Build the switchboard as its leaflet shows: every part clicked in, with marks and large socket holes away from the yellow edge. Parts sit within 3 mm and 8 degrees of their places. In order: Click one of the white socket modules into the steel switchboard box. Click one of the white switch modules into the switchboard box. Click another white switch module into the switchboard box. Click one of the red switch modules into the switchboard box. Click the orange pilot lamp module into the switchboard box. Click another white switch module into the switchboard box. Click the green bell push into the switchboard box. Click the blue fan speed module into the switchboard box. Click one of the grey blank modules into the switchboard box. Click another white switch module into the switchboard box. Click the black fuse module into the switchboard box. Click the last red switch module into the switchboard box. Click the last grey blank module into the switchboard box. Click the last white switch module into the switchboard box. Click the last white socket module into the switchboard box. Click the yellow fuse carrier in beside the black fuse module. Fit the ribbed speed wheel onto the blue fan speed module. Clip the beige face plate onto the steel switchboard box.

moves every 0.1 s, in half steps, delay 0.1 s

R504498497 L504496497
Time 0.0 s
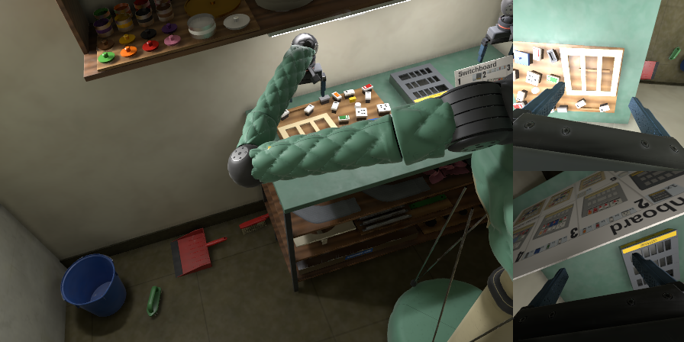C549 R700757586500600500401500488110e783749503 L516750546500600500401500488110e470706428

B500502502
B499507509
B498514518
B497521526
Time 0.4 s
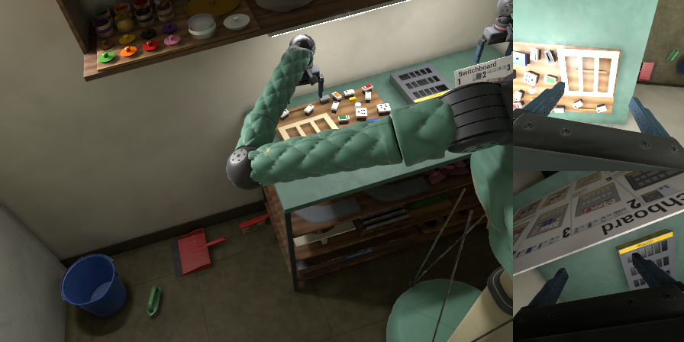C549 R690757587500600500401500484110e776749506 L507749539500600500401500484110e466705421

R491494495 B496527533
B495533542
B494538549
B493543555
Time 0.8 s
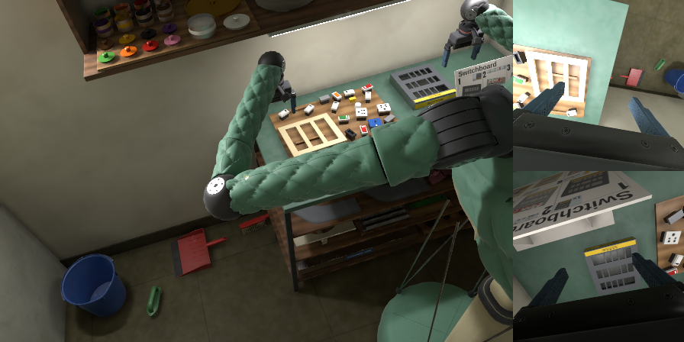C549 R648757585500600500404500471110e749749515 L474750512500600500404500471110e451705393

B492547560
B491550563
R503496497 B491551565
B491551566
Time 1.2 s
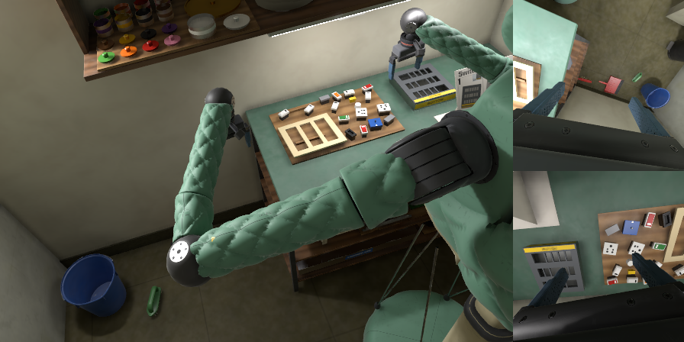C549 R599757574501600500410500456110e705749523 L439750474501600500410500456110e436705347

B490553569
B491552566
B492550563
B492546559
